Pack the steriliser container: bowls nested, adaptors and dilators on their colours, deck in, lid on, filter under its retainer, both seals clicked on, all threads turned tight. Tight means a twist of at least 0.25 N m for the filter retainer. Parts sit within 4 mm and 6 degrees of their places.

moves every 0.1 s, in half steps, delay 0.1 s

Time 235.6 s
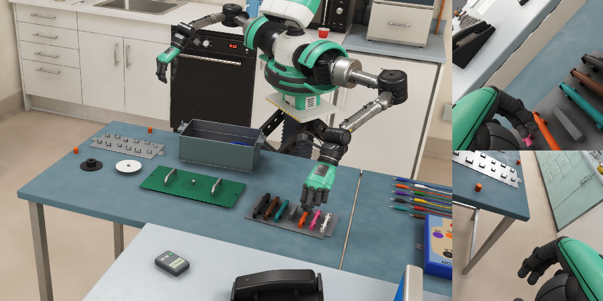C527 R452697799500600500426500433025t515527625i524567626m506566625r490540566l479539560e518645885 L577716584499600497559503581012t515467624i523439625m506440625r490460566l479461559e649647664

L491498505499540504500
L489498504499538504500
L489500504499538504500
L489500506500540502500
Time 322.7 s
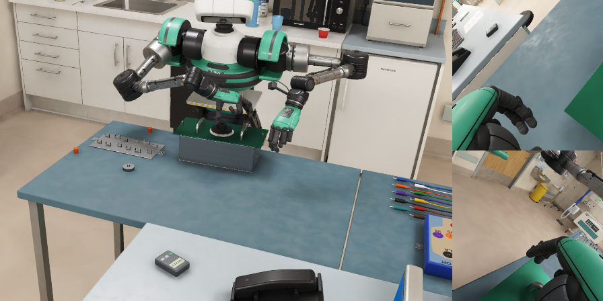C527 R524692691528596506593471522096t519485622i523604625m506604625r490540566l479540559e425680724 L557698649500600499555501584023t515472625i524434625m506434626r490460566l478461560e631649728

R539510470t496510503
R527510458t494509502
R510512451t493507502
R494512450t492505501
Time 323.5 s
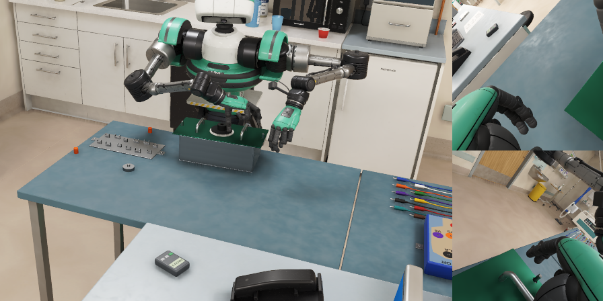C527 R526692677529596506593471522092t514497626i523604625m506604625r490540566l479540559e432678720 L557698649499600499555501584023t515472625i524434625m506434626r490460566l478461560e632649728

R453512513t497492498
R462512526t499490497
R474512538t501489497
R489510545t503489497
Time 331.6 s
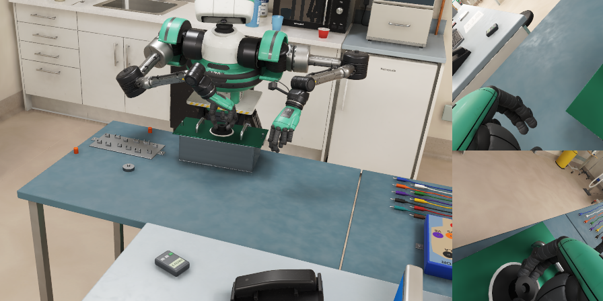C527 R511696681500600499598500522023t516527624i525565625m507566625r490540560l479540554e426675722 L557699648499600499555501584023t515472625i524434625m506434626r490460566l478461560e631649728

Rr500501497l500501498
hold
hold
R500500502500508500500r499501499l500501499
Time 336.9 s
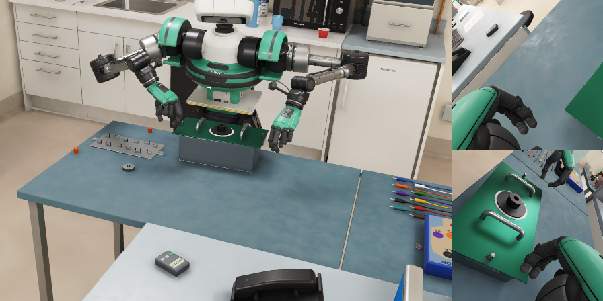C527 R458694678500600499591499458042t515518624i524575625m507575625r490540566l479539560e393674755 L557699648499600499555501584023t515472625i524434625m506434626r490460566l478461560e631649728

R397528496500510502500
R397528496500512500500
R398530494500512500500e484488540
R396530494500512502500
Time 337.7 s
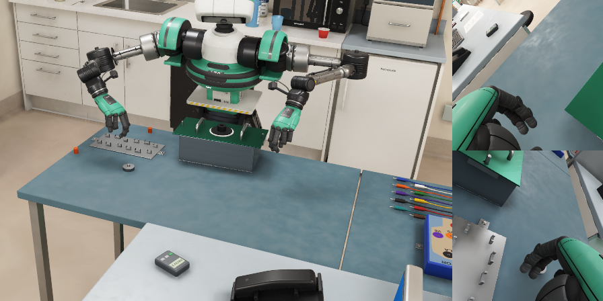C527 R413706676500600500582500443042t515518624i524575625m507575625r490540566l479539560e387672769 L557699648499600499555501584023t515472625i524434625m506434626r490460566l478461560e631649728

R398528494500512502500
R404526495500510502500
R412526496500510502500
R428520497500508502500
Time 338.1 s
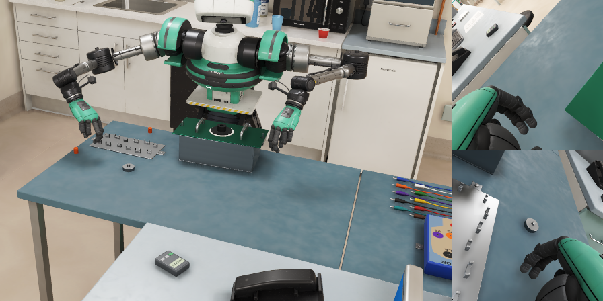C527 R392713675500600500577500437042t515518624i524575625m507575625r490540566l479539560e388672768 L557699648499600499555501584023t515472625i524434625m506434626r490460566l478461560e631649728

R448514498500506502500
R472508498
R490502498500502500500
hold
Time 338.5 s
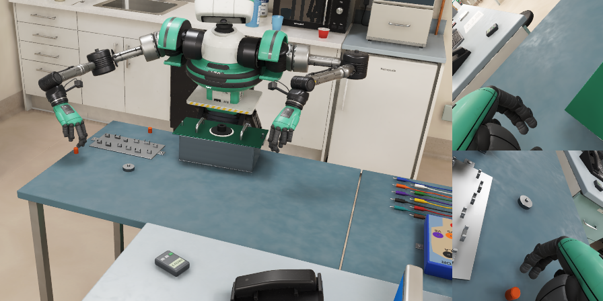C527 R382715674500600500575500434042t515518624i524575625m507575625r490540566l479539560e389673766 L557699648500600499555501584023t515472625i524434625m506434626r490460566l478461560e631649728

hold
R500514502t500501500i500499500m500499500
R500530502500498502500t500505500i500495500m500495500e499502504
R502534502
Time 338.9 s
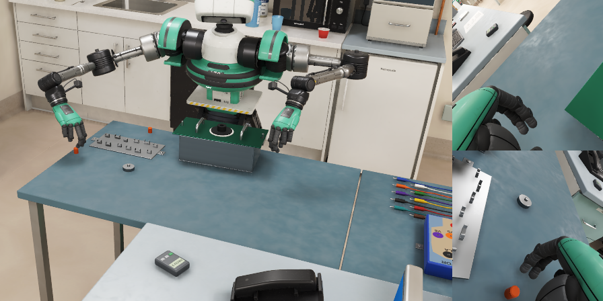C527 R382717675500600500575500433041t515519624i524574625m507575625r490540566l479539560e389673766 L557699648499600499555501584023t515472625i524434625m506434626r490460566l478461560e631649728

R502526502t500505500i500495500m500495500
R502516502t500504500i500495500m500495500
Rt500504500i500495500m500495500
Rt500504500i500495500m500495500
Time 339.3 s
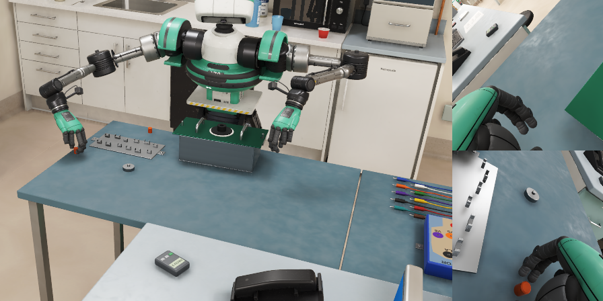C527 R382722675499600500575500434028t515525624i524567625m506568625r490540566l479539560e389674767 L557699648499600499555501584023t515472625i524434625m506434626r490460566l478461560e631649728

Rt500504500i500495500m500495500
Rt500505500i500495500m500495500
Rt500505500i500495500m500495500
Rt500505500i500494500m500495500
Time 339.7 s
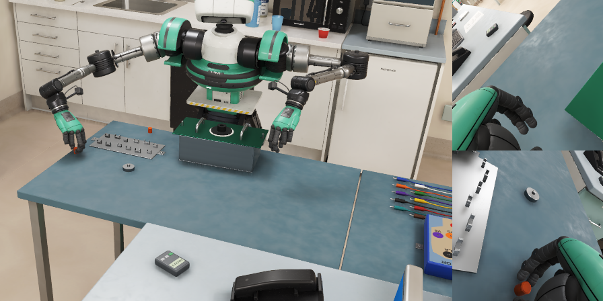C527 R382722675499600500575500434016t515530624i524561626m506561625r490540566l479539560e389674767 L557699648499600499555501584023t515472625i524434625m506434626r490460566l478461560e631649728

Rt500505500i500494500m500495500
Rt500505500i500494500m500495500
R500500500t500503499i499498499m500499499
Rt500508497i499497498m499497498r500500499l500500499
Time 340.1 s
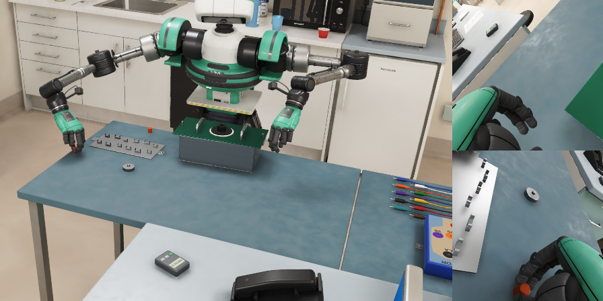C527 R382722675499600500575500434009t515532625i525556626m507557626r490540566l479539560e389674767 L557699648499600499555501584023t515472625i524434625m506434626r490460566l478461560e631649728

R500498500t501513495i498495497m499495497r500500497l501500497
R504480501t501514495
R514462502t501512496i499494498m500494497r500500497l501501497
R542458506500496500500i499493498r500500497l501500497
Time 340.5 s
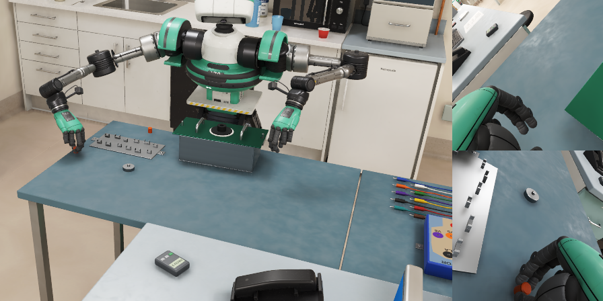C527 R383720675499600500575500434007t516535624i524556625m506558625r490540563l479539557e388673768 L557699648500600499555501584023t515472625i524434625m506434626r490460566l478461560e631649728

R571464511500494500500t500511497r500500497l500500498
R589468514500494500500r500500497l500500498
R597466515500494498500
R597468517500494498500t500512496r500501497l500501498
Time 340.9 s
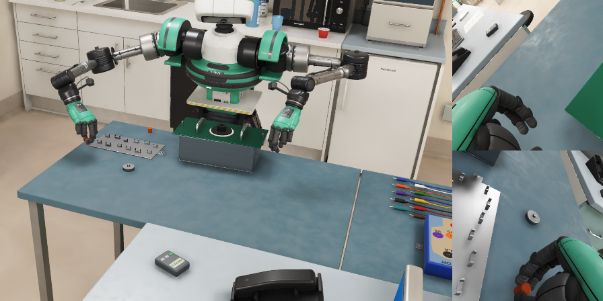C527 R398712677498600499578501437007t516534624i524555625m506557625r490540560l479539554e387671773 L557699648499600499555501584023t515472625i524434625m506434626r490460566l478461560e631649728

R597468517500494498500
R597468515500494498500e497490504
R597466515500494498500r499501499l500501499
R597466515500494500500
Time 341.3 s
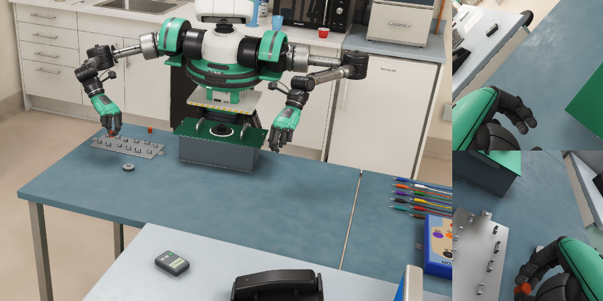C527 R419705681499600499580500440007t515535624i524555625m506557625r490541558l479540552e386670774 L557698648500600499555501584023t515472625i524434625m506434626r490460566l478461560e631649728

R597468515500492500500
R597468515500492498500r500501499l500501499
R595468515500494498500
R597468517500494500500
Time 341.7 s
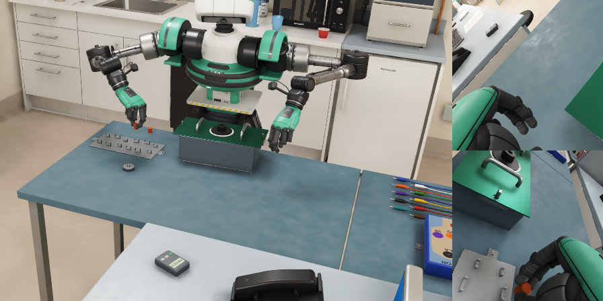C527 R440698684499600499583500445007t515535624i524555625m506557625r490542557l478542551e387671769 L557699648500600499555501584023t515472625i524434625m506434626r490460566l478461560e631649728

R597466517500494500500
R597466515500494498500
R595466515500494498500e519498444
R587470513500494500500
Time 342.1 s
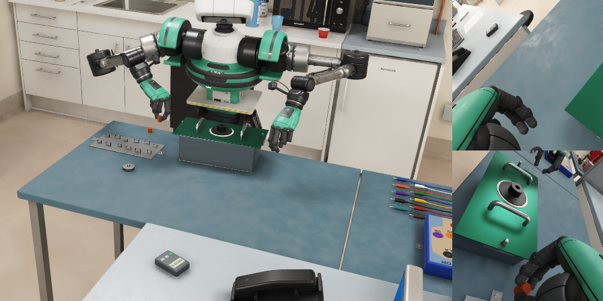C527 R461691687499600499586500448007t515535624i524555625m506557625r490542556l478542551e391672758 L557699648500600499555501584023t515472625i524434625m506434626r490460566l478461560e631649728

R575476512500494500500
R551496508
R525516506
R508516503
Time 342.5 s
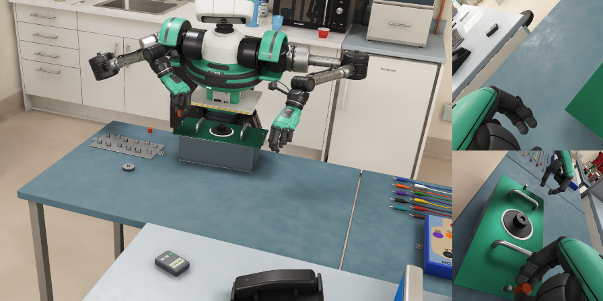C527 R475689689499600499587501451007t515535624i524555625m506557625r490542556l478542551e395672751 L557699648499600499555501584023t515472625i524434625m506434626r490460566l478461560e631649728

hold
R500500500
hold
R500502500498498498500
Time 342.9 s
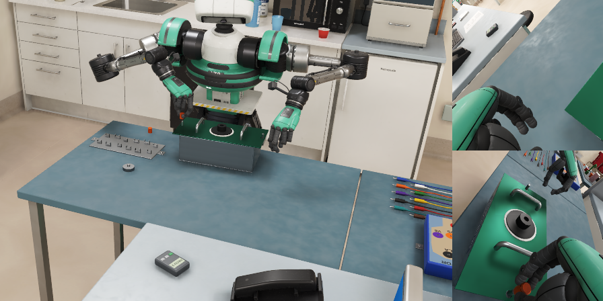C527 R475690690499600499587500451007t515535624i524555625m506557625r490542556l478542551e395673751 L557699648499600499555501584023t515472625i524434625m506434626r490460566l478461560e631649728

R502504502492498497500
R501506506487500494500
R499508504489500494500
R500510502
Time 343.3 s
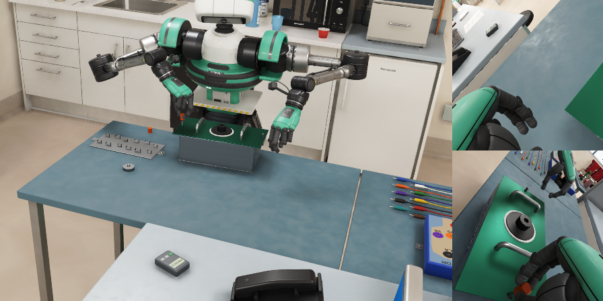C527 R475691690503600493587494452007t515535624i524555625m506557625r490542556l478542551e393674755 L557699648499600499555501584023t515472625i524434625m506434626r490460566l478461560e631649728

R500512500
R500512500
R500510500
R500510500
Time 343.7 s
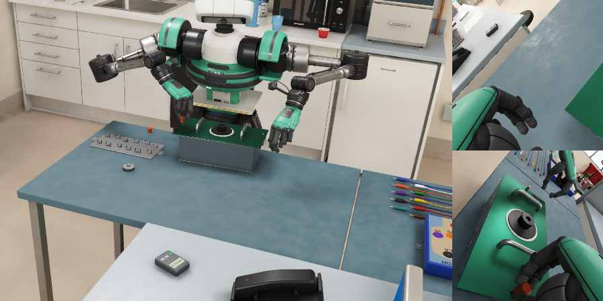C527 R475694690503600492587494452007t515535624i524555625m506557625r490542556l478542551e393675756 L557699648499600499555501584023t515472625i524434625m506434626r490460566l478461560e631649728

R500510502
R500510502
R500510500
R500510500
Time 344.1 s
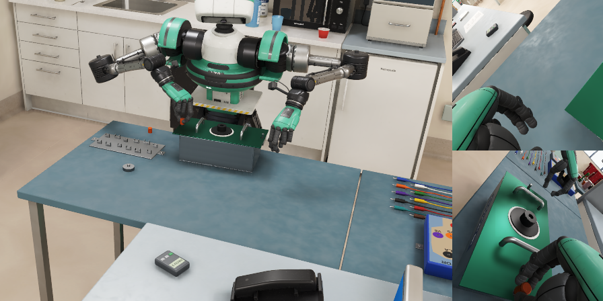C527 R475696690503600492587494452007t515535624i524555625m506558625r490542556l478542551e393676757 L557699648499600499555501584023t515472625i524434625m506434626r490460566l478461560e631649728

hold
R502504502
hold
R500500500
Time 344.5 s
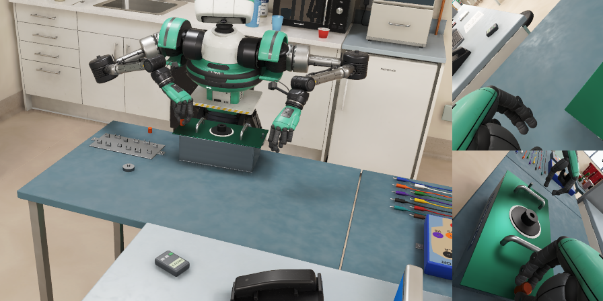C527 R475697690503600492587494452006t515535624i524555625m506558625r490542556l478542551e393676757 L557699648499600499555501584023t515472625i524434625m506434626r490460566l478461560e631649728

hold
hold
hold
hold
hold
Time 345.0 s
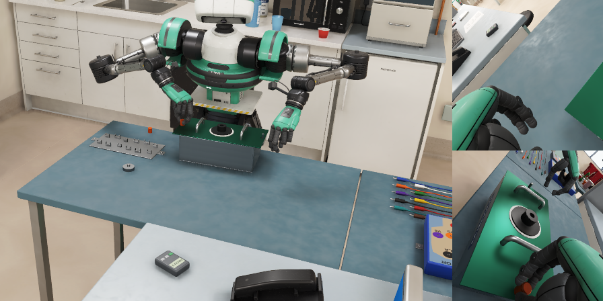C527 R475697690503600492587494452006t515535624i524555625m506558625r490542556l478542551e393676757 L557699648499600499555501584023t515472625i524434625m506434626r490460566l478461560e631649728

Rt501510497m500493497r500501499
Rt500505499i499497499m500497499r500501500
Rt500499500i500501500m499500500r500499500
Rm500501500r500499500
Rt500499500i500502500m500502500
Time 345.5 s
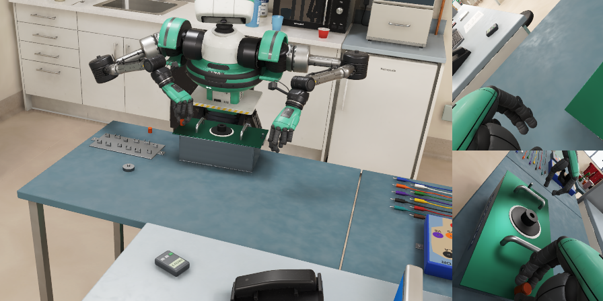C527 R475697690503600492587494452009t515533624i524556625m506559625r490542556l478542551e393676757 L557699648499600499555501584023t515472625i524434625m506434626r490460566l478461560e631649728

Rt500498500i500502500m500502500
Rt500497500i500503500m500503500
Rt500493500i500510500m500507500r500500503l500499501
Rt500495500i500509500r500499503l501498505
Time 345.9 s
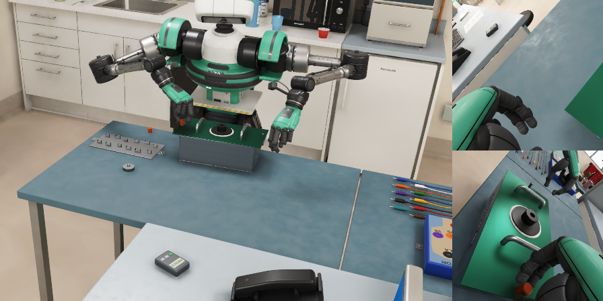C527 R475697690503600492588494452017t515529624i524561625m506563625r490542557l478542551e393676757 L557699648499600499555501584023t515472625i524434625m506434626r490460566l478461560e631649728

Rt500498500r500499507l500498504
Rr500499505l501499506
R500498500
Rr500500502l501499503
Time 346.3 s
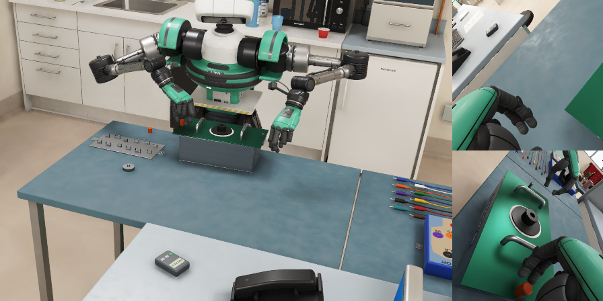C527 R475697690503600492587494452025t515527624i524567625m506567625r490540563l479540558e393676757 L557699648499600499555501584023t515472625i524434625m506434626r490460566l478461560e631649728

R500490500r500500502l500500502
R500482502r500500502l500500501
R496476501502500502500
R488474500506500503500r500500501
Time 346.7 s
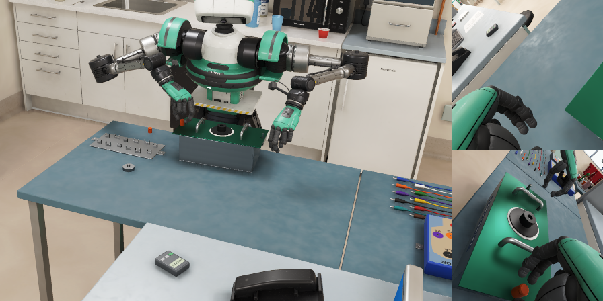C527 R475694690502600493588494452025t515527624i524567625m506567625r490540565l479539559e393675756 L557699648499600499555501584023t515472625i524434625m506434626r490460566l478461560e631649728

R480482497510500504500
R474494498510500504500
R480504499508500503500
R490512500
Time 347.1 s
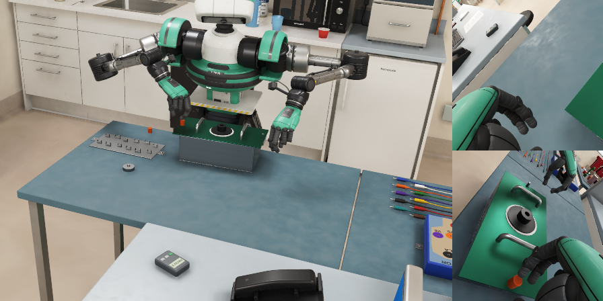C527 R470692690500600499588499452025t515527624i524567625m506567625r490540566l479539559e393673755 L557699648499600499555501584023t515472625i524434625m506434626r490460566l478461560e631649728

R498516502
R500518500
R498522500i499500500
R498528502
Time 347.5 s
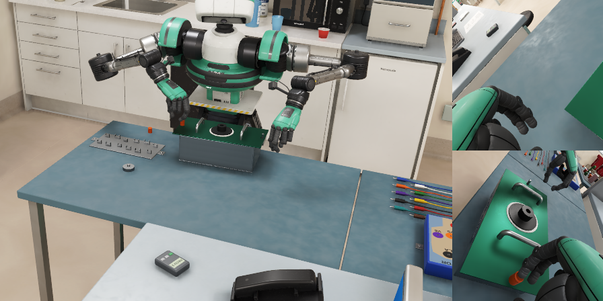C527 R471693690501600498588498452024t515527624i524566624m506567625r490540566l479539559e393674756 L557698649499600499555501584023t515472625i524434625m506434626r490460566l478461560e632649728

R496528501i500501501
Ri500502502
R494522501i500503503
R494518501
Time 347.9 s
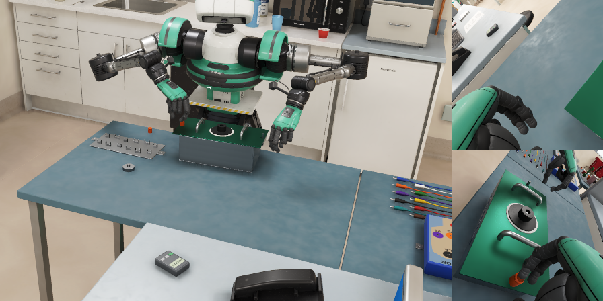C527 R471693690502600498588497452024t515527624i523565624m506567625r490540566l479539559e393674756 L557699649499600499555501584023t515472625i524434625m506434626r490460566l478461560e631649728

R494510501i501504502
R496502501
R498496500i501503501
R500492500
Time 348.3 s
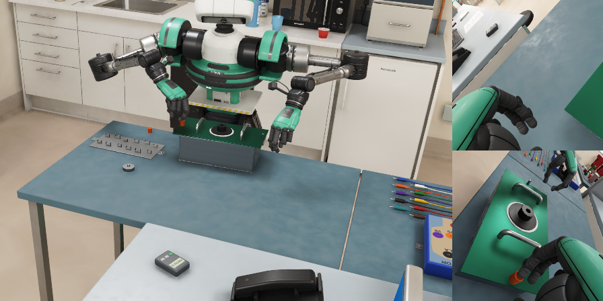C527 R470693690501600499588499452025t515527624i524568626m506567625r490540566l479539559e393674756 L557699648500600499555501584023t515472625i524434625m506434626r490460566l478461560e631649728

R500492500i500501500
Ri500499499
Ri500498499
R500498500
hold
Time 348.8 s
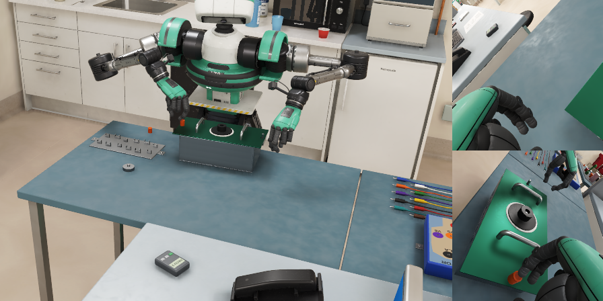C527 R470692690500600499588500452025t515527624i524567626m506567625r490540566l479539559e393673755 L557698648499600499555501584023t515472625i524434625m506434626r490460566l478461560e631649728

hold
R493482503500502500500 Lt500503500i500497501m500497500
R483468505500508500500 L500496500t500504500i500496501m500496500
R460478512500518500500 L500476502i500497500
R436498518502528502500 L495454505500502500500
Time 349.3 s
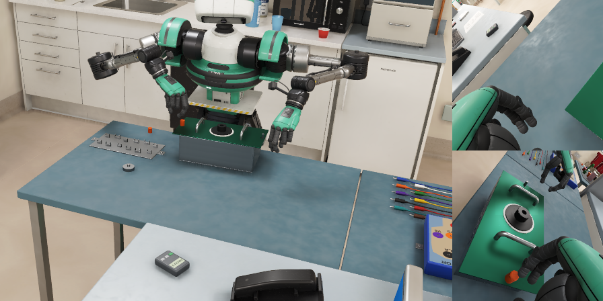C527 R468687691500600499586500448025t515527624i524567626m506567625r490540566l479539559e391671758 L557698648499600500555501584029t515475625i524431626m506431626r490460566l478461560e632649728

R422508522502534500500 L477442519500510500500
R418510522500536500500 L452444535500518500500
R416510521500536500500 L430466548502528500500
R416510521500538500500 L414490558502534500500
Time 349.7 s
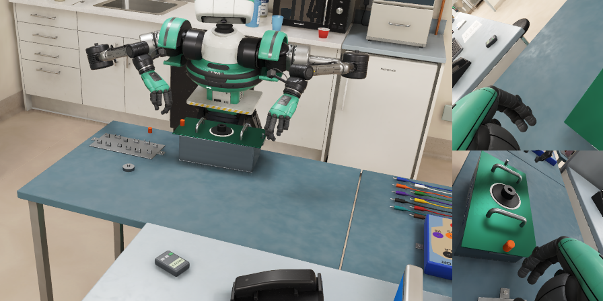C527 R451689695499600500570500428025t515527624i524567626m506567625r490540566l479539559e385665778 L550687653499600499562501578031t515476625i524430625m506430626r490460566l478461560e630650725

R418510522500538500500 L410502561500536500500
R417510524502536500500 L408504561500536500500
R417510524502536500500 L408502561500536500500
R416510521500536502500 L408502561502536500500
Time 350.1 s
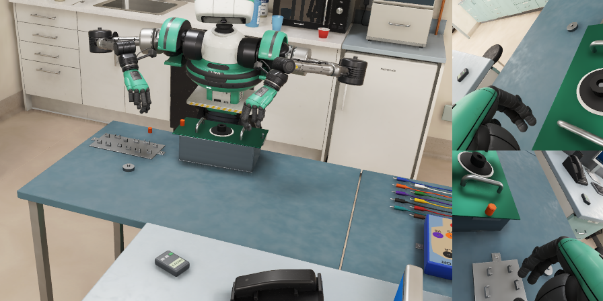C527 R433691700500600500548500412025t515527624i524567626m506567625r490540566l479539559e384653797 L531687666499600500581501559031t515476625i524430625m506430626r490460566l478461560e625655714

R416510521500538502500 L409504563502536500500e455524436
R418510522500538500500e521452560 L409504563500538500500
R418510522500536500500e523460550 L407502563500538500500
R416510521500536500500 L408502561502536502500
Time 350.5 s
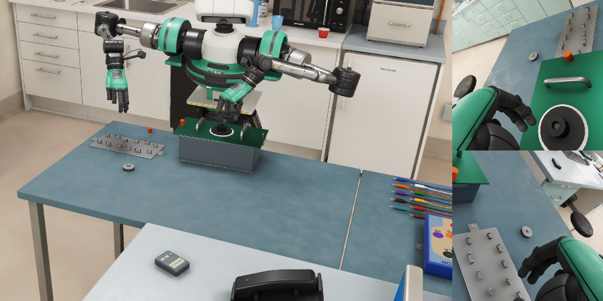C527 R415693704500600500522500402025t515527624i524567626m506567625r490540566l479539559e389642811 L511687680500600500594500535031t515476625i524430625m506430626r490460566l478461560e613660699

R415512523502538500500 L408504561502536502500
R422508520500536502500 L414502558500534500500
R453506513500522502500 L446500536500520500500
R483502505 L482500513
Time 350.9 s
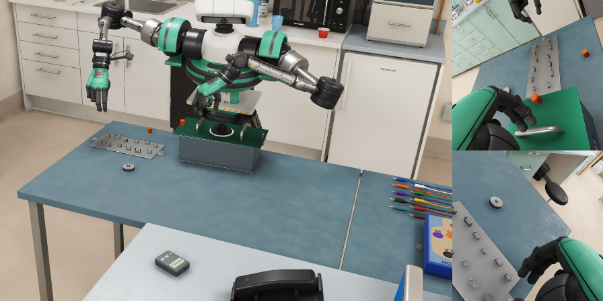C527 R398696709499600500496500400025t515527624i524567626m506567625r490540566l479539559e393636817 L493688692500600501599500510031t515476625i524430625m506430626r490460566l478461560e596665688

hold
L504500499
hold
hold
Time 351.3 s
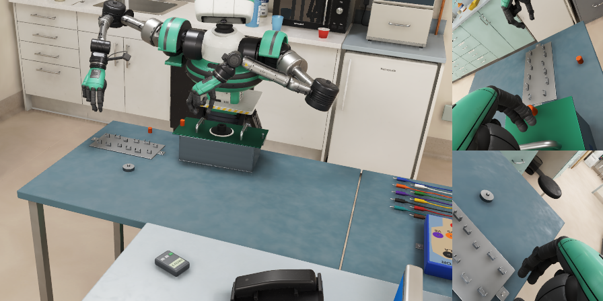C527 R398696709499600500495500400025t515527624i524567626m506567625r490540566l479539559e393635817 L492688693499600501600501510031t515476625i524430625m506430626r490460566l478461560e597665688

Le506484501
Le512464500
Le514454500
Le514452502
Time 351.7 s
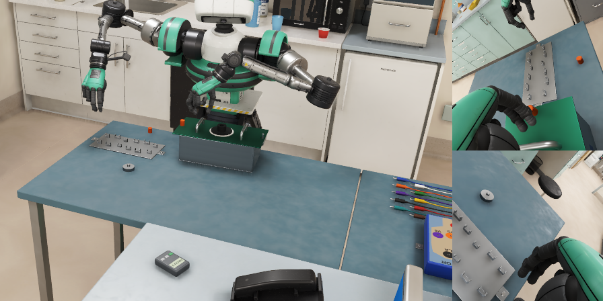C527 R397696709499600500495500400025t515527624i524567626m506567625r490540566l479539559e393636817 L492688693499600501600501510031t515476625i524430625m506430626r490460566l478461560e598659688

Le512454504
Le509454505
L500498500e507456505
Le505466505
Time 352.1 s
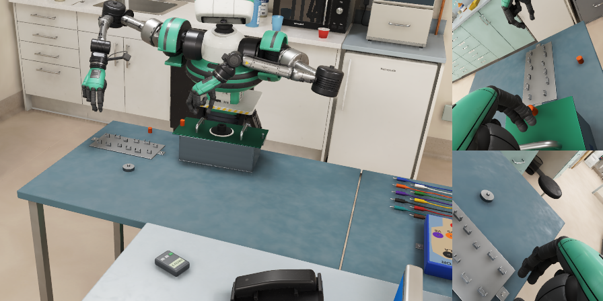C527 R397696709499600500495500400025t515527624i524567626m506567625r490540566l479539559e393635817 L492688693499600501600501510031t515476625i524430625m506430626r490460566l478461560e600649689

hold
hold
hold
hold
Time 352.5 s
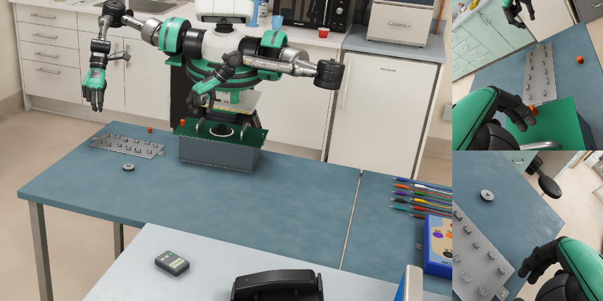C527 R397696709499600500495500400025t515527624i524567626m506567625r490540566l479539559e393635816 L492688693499600501599501510031t515476625i524430625m506430626r490460566l478461560e601647689

R472502508500512500500 L462500526498516502500
R447506514498524500500 L423502553498532502500
R445506514498524498500 L405502564498538500500e392492455
R460504510500516498500 L405502562500536500500e390490465
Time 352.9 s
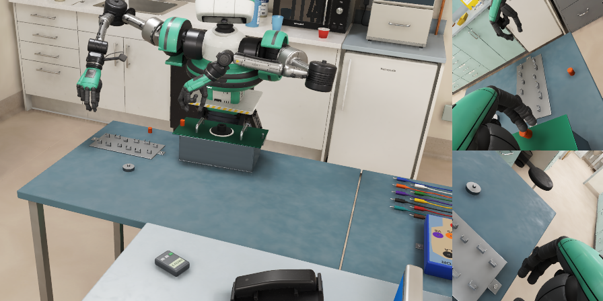C527 R390697711500600499482499402025t515527624i524567626m506567625r490540566l479539559e394633818 L479688702499600500600501492031t515476625i524430625m506430626r490460566l478461560e586647683

R479502507500508500500 L407502563500536500500
L409502563502536502500
L409502563502536502500
L409504563500536502500
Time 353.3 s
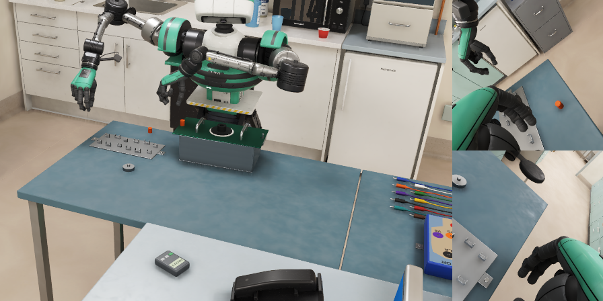C527 R387697712500600500479500402025t515527624i524567626m506567625r490540566l479539559e395633819 L460689715499600501594501466031t515476625i524430625m506430626r490460566l478461560e562647678

L412516559500536500500e393512510
L423532553502532500500e406520516
L446558536502522502500e437532515
L471582520500512502500
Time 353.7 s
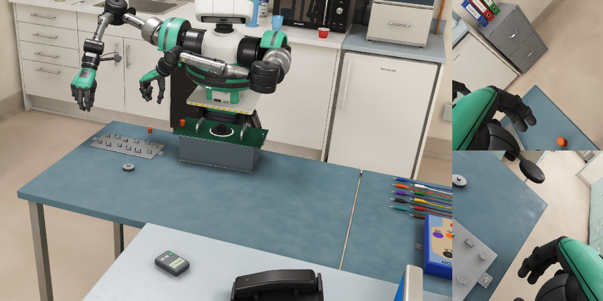C527 R387697712500600500479500402025t515527624i524567626m506567625r490540566l479539559e395633819 L443696726500600502584501445031t515476625i524430625m506430626r490460566l478461560e541651681

L491588507
L500586500
L500568498
L500548498
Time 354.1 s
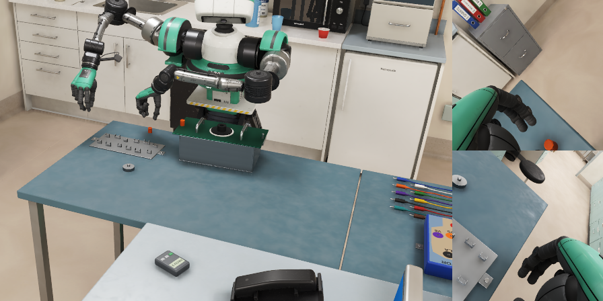C527 R387697712500600500479500402025t515527624i524567626m506567625r490540566l479539559e395633819 L442713727499600501583501444031t515476625i524430625m506430626r490460566l478461560e540660682

L500526500
hold
L502500500
hold
